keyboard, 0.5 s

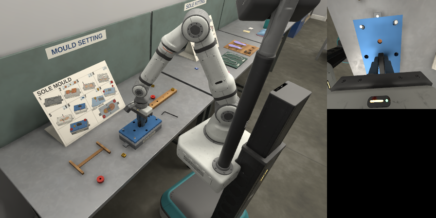R -66 810 844, 0 100 0, -78 0 62, 16. Base. Camera 885, 4 64 77, 100 -6 0

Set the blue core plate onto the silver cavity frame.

> f1 z14
